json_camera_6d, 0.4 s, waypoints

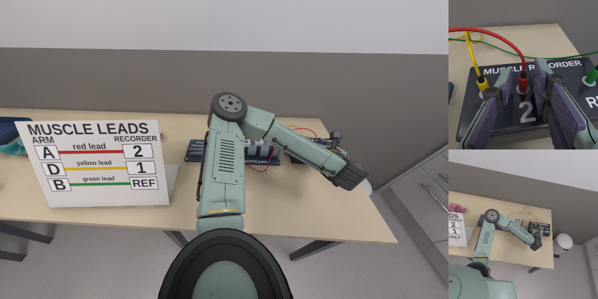R 379 -27 626, 19 -37 91, 98 14 -15, 27. Base. Camera 531, 0 -68 -73
{"arm": {"position": [0.379, -0.027, 0.626], "rotation": [0.070, -0.918, -0.391, 0.978, 0.140, -0.153], "gripper": 0.027}, "base": [0.000, 0.000, 0.000]}

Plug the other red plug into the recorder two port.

{"arm": {"position": [0.370, -0.017, 0.575], "rotation": [0.070, -0.921, -0.383, 0.978, 0.138, -0.154], "gripper": 0.060}, "base": [0.000, 0.000, 0.000]}
